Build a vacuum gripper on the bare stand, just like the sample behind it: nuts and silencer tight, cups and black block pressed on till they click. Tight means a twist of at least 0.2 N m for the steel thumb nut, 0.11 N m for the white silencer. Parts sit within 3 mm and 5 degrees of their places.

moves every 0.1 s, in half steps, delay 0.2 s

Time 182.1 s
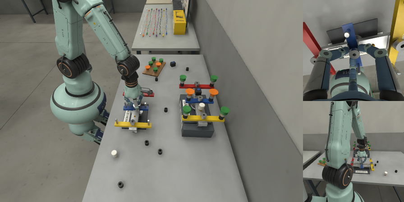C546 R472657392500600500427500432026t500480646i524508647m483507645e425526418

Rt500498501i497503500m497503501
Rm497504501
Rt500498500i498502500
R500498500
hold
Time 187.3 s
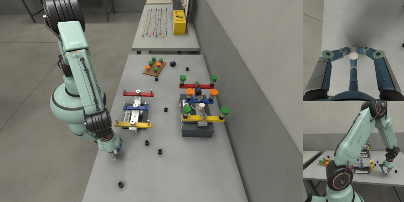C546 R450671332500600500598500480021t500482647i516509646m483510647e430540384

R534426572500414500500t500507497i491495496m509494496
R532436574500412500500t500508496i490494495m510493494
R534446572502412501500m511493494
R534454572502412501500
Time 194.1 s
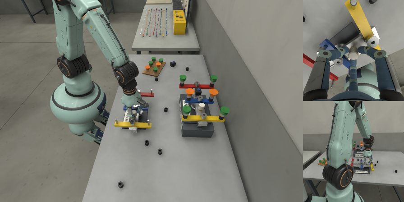C546 R471655377500600500417500444027t500478646i519510646m481510647e426527413

R500500500500384500500m499501500
R500500500500386500500
R500500500500386500500
R500500500500384500500
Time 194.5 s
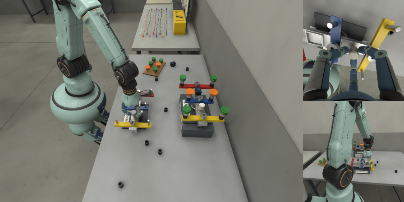C546 R471655377500600500489500401029t500478646i519511646m480511647e426527413

R500500500500384500500
R500500500500386500500
R500500500498386499500
R500500500498384499500
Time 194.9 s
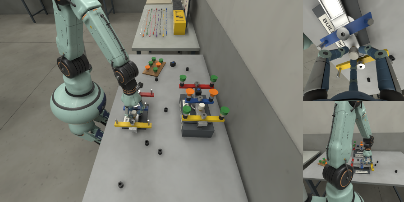C546 R471655377500600500570500428029t500478646i520511646m480512647e426527413

R500500500499386502500
R500500500499384502500
R500500500500384500500
R500500500500386500500
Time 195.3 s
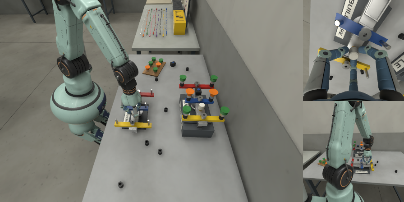C546 R471655377500600500600500508029t500478646i520511646m480512647e426527414

R500500500499386502500
R500500500499384502500
R500500500500384500500
R500500500500386500500
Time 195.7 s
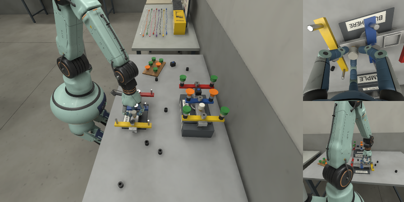C546 R471655377500600500566500575029t500478646i520511646m480512647e426527414

R500500500498386499500
R500500500498386499500
R500500500500392500500t500504500i496498500m504497500
R500500500500430500500
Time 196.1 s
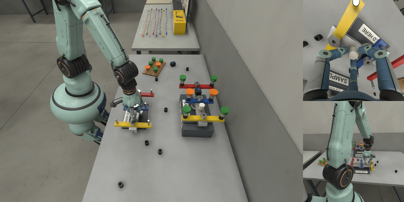C546 R471655377500600500485500599029t500478646i520511646m480512647e426527413

R500500500500474500500t500504500i496498500m504498500
R500500500500492500500t500499500i496497500m505498500
Rt500503498i497498498m504498498
Rt500507497i494495496m508496496
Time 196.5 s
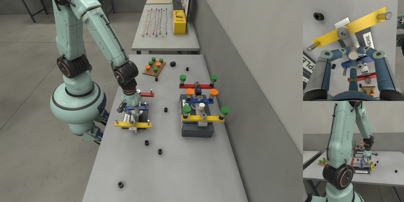C546 R471655377500600500444500583023t500480647i517510647m483510647e426527413

Rt500510496i490493494m511494494
R500500500500510500500
R500500500500550500500
R500500500500592500500
R500500500500610500500i490494495
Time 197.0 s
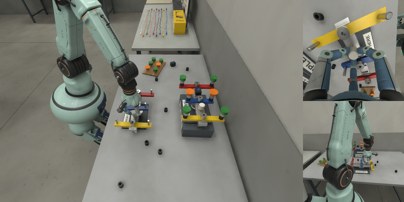C546 R471656377500600500451500587021t500481646i516509646m485509646e426527413

R500500500500614500500
R502500501500616500500
R503500500500614500500
R501500498501616498500
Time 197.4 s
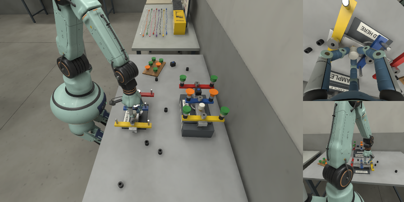C546 R472656377500600500531500595021t500481646i516509646m485509646e426527414

R501500498501614498500i489495495m508493495
R501500498503616500500
R501500498503616500500
R501500498500614500500
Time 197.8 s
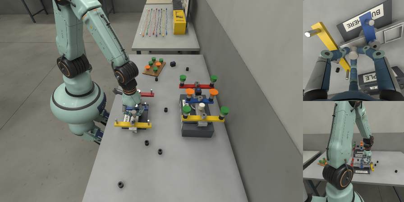C546 R472656377500600500593500536021t500481646i516509646m485509646e427527413

R501500498500614500500
R501500498500616500500
R501500498500616500500
R501500498501614498500
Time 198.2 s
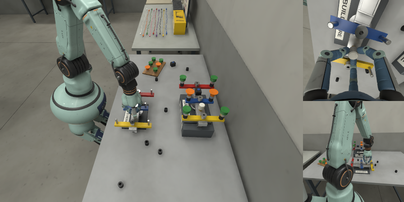C546 R472656377500600500587500451021t500481646i516509646m485509646e427528413

R500500497501616498500
R500500497500616500500
R500500497500614500500
R498500499500616500500
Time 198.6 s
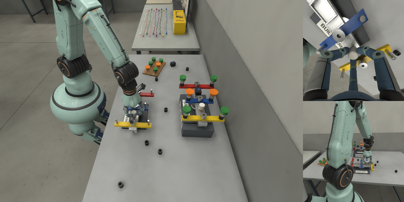C546 R471656377500600500518500402021t500481646i516509646m484508646e427528413

R498500499500616500500
R498500499500616500500
R498500499500616500500
R500500500500616500500
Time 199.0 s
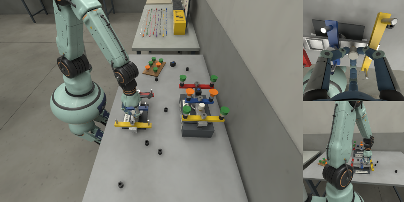C546 R471656377500600500444500417021t500481646i516509646m484508646e427528413

R500500500500614500500
R500500500500614500500
R500500500500608500500t500507497i493496496m507494496
R500500500500572500500t500502499i498499499m502498499
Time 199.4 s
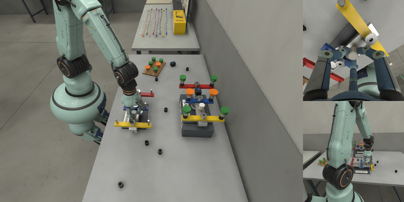C546 R471656377500600500400500501021t500481646i515509646m484509646e427527413

R500500500500528500500t500499500i501500500m499500500
R500500500500506500500t500497500i502501500m498501500
hold
hold
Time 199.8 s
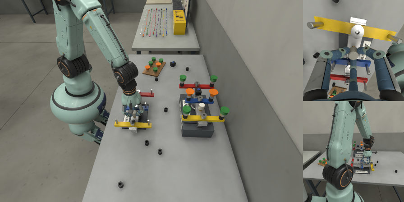C546 R471656377500600500410500543023t500480646i516510646m483509646e427527413

hold
R500500500500452500500i501501500m499501500
R500500500499404502500i502501500
R500500500499386502500
R500500500500384500500
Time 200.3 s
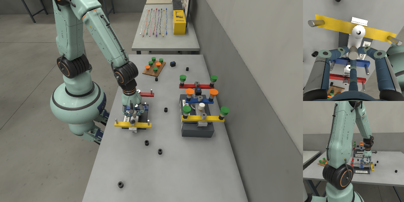C546 R471656377500600500402500519027t500478646i518511646m481510646e427527413

R501500498500384500500
R501500498500386500500
R500500500500386500500
R500500500500386500500
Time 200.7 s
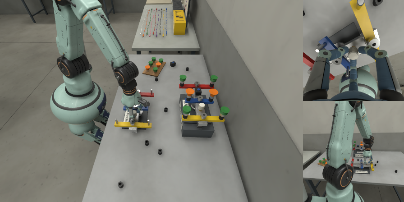C546 R471656377500600500423500436028t500478646i519511646m481511646e427528413

R500500500500384500500m500501500
R500500500500386500500
R500500500500386500500
R500500500500386500500
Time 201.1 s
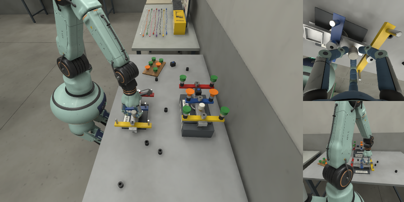C546 R471656377500600500500500400028t500478646i519511646m481511646e427528413

R500500500500384500500
R500500500500384500500
R500500500498386499500
R500500500497386500500
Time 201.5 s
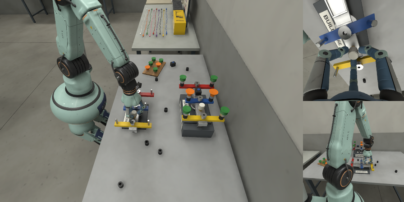C546 R471656377500600500577500436029t500478646i519511646m481512646e427527413

R500500500499384502500
R500500500500386500500
R500500500500384500500
R500500500499384502500
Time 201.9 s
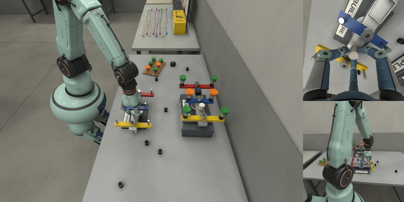C546 R471656377500600500598500518029t500478646i519511646m481512646e427527413

R500500500499384502500
R500500500500384500500
R500500500500386500500
R500500500498386499500
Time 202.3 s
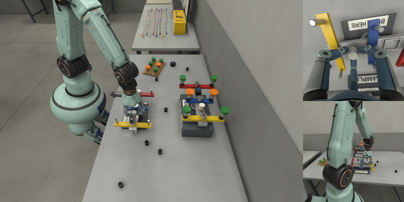C546 R471656377500600500548500588029t500478646i519511646m481512646e427527413

R500500500498386499500
R500500500500392500500t500504500i497498500m504497500
R500500500499432502500
R500500500500472500500t500504500m504497500
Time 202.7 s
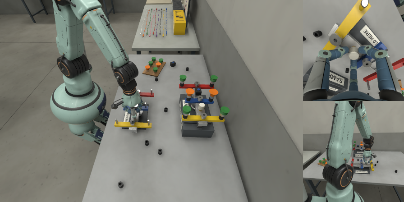C546 R471656377500600500474500596029t500478646i519511646m481512646e427527413

R500500500500492500500t500504500i497498500m500500499
Rt500502499i497498499m504498498
R500500500t500505498i493496497m509496496
Rt500505497
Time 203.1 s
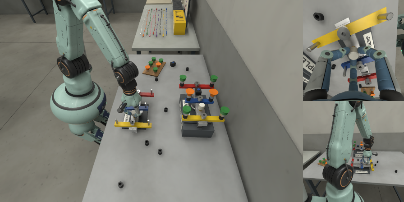C546 R472656377500600500444500583023t500481647i517510646m482510647e427527413

R500500500500508500500
R500500500500548500500i494496497
R500498500500592500500
R500498500500612500500t500505498i492497497m508495497
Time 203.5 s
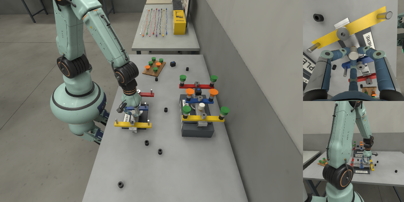C546 R472656377500600500451500587021t500482646i517509646m484510646e427528413

R500500500501616498500t500506498i491496496m509494496
R499500502501614498500t500507497i490496495m509494495
R499500502500616500500t500508497i489496495m510494495
R500500500500614500500
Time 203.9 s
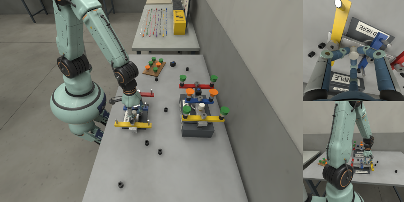C546 R471656377500600500542500591021t500482646i517509646m484509646e427527413

R500498500500614500500m510494495
R500498500503616500500
R502500501501614498500
R502500501500614500500
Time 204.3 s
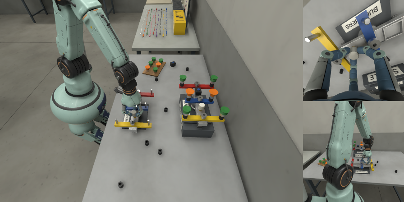C546 R471656377500600500597500525021t500482646i517509646m484509646e427527413

R502498501500614500500
R502500501501614498500
R500500500501616498500
R500498500501614498500
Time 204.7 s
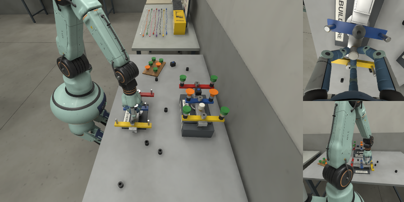C546 R471656377500600500582500442021t500482646i516509646m484509646e427527413

R502500501500616500500
R503500500500616500500
R501498498501616498500
R501500498501616498500
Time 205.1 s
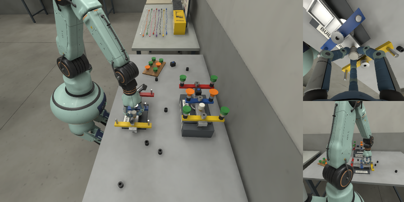C546 R471656377499600500508500400021t500482646i516509646m484509646e427528413

R501500498500616500500
R501498498500616500500
R500500500500614500500
R500500500500614500500
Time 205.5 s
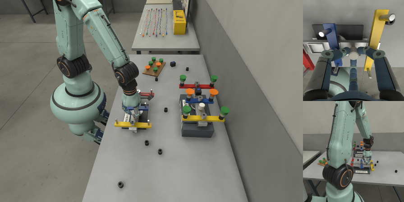C546 R472656377500600500436500423021t500482646i516509646m484509646e427528413

R501500498500614500500
R501500498500616500500
R500498500500608500500t500506497i492497496m508495496
R500500500500570500500t500502499i497499499m503498499
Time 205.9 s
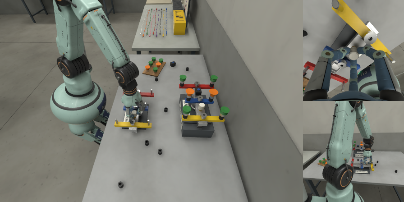C546 R472656377500600500401500511021t500482646i516509646m484509646e427528413

R500500500500528500500t500499500i501500500m499500500
Rt500497500i503501500m497501500
Rt500497500
hold
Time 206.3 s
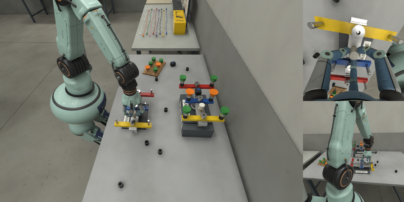C546 R472656377500600500409500542024t500480646i518510646m482510647e427528413

Ri500501500m499501500
R500500500500492500500t500499500
R498500499500452500500
R498500499500410500500t500499500
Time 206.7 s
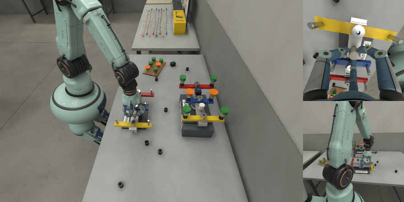C546 R472656377500600500408500540028t500478646i519511646m481511647e427528413

R500500500500390500500
R500500500498388499500i501500500
R500500500498388499500
R499500502500386500500
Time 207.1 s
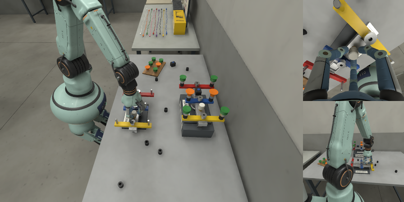C546 R472656377500600500406500466029t500477646i519511646m481511647e427528413

R500500500500386500500
R500500500500386500500
R500500500499388502500
R500500500499388502500
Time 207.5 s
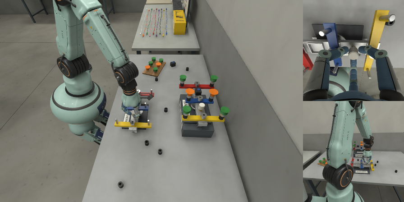C546 R471656377500600500465500406029t500477646i520511646m481511647e427528413

R500500500500386500500
R500500500500386500500
R500500500500388500500
R500500500500388500500
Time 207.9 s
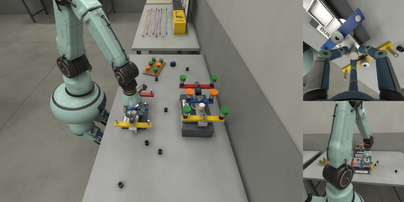C546 R471656377500600500549500413029t500477646i520511646m481511647e427528413

R500500500500386500500
R500500500500394500500t500504500i496498500m504497500
R500500500500432500500
R500500500500472500500t500505500m504497500
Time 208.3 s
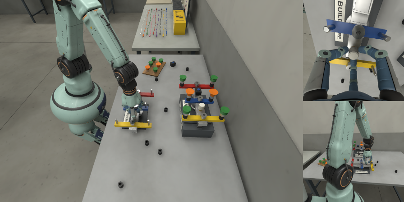C546 R471656377500600500595500469029t500478646i520511646m481511647e427528413

Rt500499500m501500500
Rt500503498i496498498m505498497
Rt500506497i492495496m509495495
Rt500509496i490493495m512494494
R500500500500508500500t500510496i488492494m514493493
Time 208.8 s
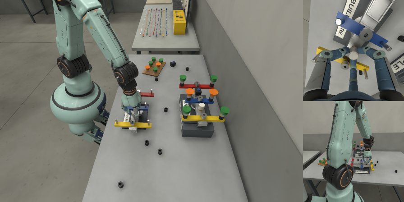C546 R471656377500600500600500490022t500481646i517510646m483509647e427528413

R500498500500548500500t500515493i482489489m520489489
R500498500500592500500t500516492i480489488m520489488
R500500500500612500500i480489488m520488488
R499498502500616500500
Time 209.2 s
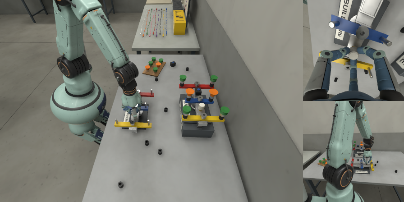C546 R471656377500600500589500455020t500482646i516509646m485509646e427528413

R500498500500618500500
R500500500500612500500
R500498500500588500500
R500498500501566498500
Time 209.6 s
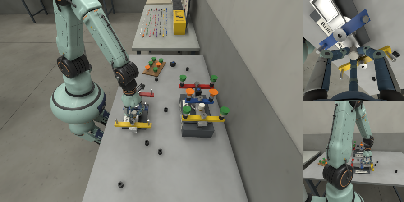C546 R471656377500600500533500406020t500482646i516509646m485509646e427528413

R500498500501554498500
R500498500500552500500
R502498501500552500500
R502498501500552500500
